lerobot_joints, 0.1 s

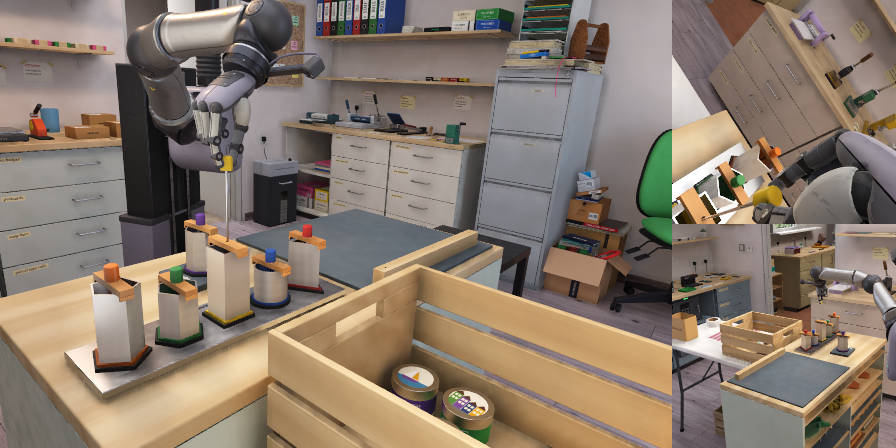R joints 150 54 19 57 -94 -91 85, 440 -586 241, -1 -1 -100, -24 -97 1, 4, tips 13 27 104, 13 50 106, 6 37 53, -8 36 47. Torso joints 735. Base. Camera 759 -1126 340, -28 92 -28, 95 30 5
{"j1.pos": 149.8, "j2.pos": 54.2, "j3.pos": 18.8, "j4.pos": 57.2, "j5.pos": -93.7, "j6.pos": -91.4, "j7.pos": 85.4, "grip.pos": 5, "thumb_x.pos": 13.1, "thumb_y.pos": 26.9, "thumb_z.pos": 104.3, "index_x.pos": 13.4, "index_y.pos": 50.2, "index_z.pos": 105.7, "middle_x.pos": 5.6, "middle_y.pos": 37.3, "middle_z.pos": 53.0, "ring_x.pos": -8.3, "ring_y.pos": 36.4, "ring_z.pos": 46.8, "t1.pos": 735.4, "forward.pos": 0.0, "left.pos": 0.0, "turn_left.pos": 0.0}

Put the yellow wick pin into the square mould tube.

{"j1.pos": 149.5, "j2.pos": 55.9, "j3.pos": 17.8, "j4.pos": 60.1, "j5.pos": -94.3, "j6.pos": -89.7, "j7.pos": 88.1, "grip.pos": 0, "thumb_x.pos": 13.9, "thumb_y.pos": 36.8, "thumb_z.pos": 101.4, "index_x.pos": 15.2, "index_y.pos": 39.8, "index_z.pos": 102.1, "middle_x.pos": 5.6, "middle_y.pos": 37.4, "middle_z.pos": 52.9, "ring_x.pos": -8.3, "ring_y.pos": 36.4, "ring_z.pos": 46.7, "t1.pos": 735.4, "forward.pos": 0.0, "left.pos": 0.1, "turn_left.pos": 0.0}
